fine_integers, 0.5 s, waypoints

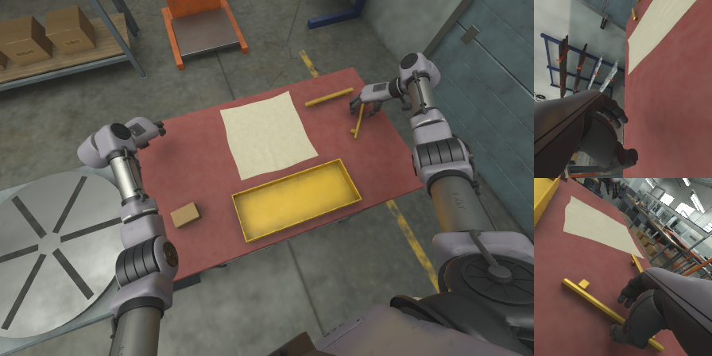R 504 -610 28, 0 0 -100, 74 67 0, 37, tips 15 21 124, 23 73 125, 5 73 125, -11 40 66, -27 37 59. L 750 132 70, 47 8 -88, -34 94 -9, 45, tips 15 -17 124, 23 -77 126, 5 -77 125, -11 -40 66, -27 -37 60. Base. Camera 209 -27 711, 32 -17 -93, -48 -88 0
50447,-60980,2801,12685,28702,31,3710,1463,2079,12392,2279,7268,12546,500,7312,12496,-1134,4032,6551,-2699,3731,5917,75021,13210,6985,-4865,26003,-41,4462,1535,-1718,12410,2319,-7693,12562,500,-7668,12517,-1127,-3982,6634,-2701,-3745,5950,0,0,0

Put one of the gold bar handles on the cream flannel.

50469,-60945,1113,12679,28683,40,2388,1469,2673,12394,2190,6355,12540,500,6557,12495,-1144,4041,6462,-2721,3712,5920,75035,13209,6993,-4864,26002,-43,4442,1534,-1732,12439,2358,-7712,12563,500,-7632,12533,-1117,-3985,6649,-2681,-3748,5985,27,26,-1
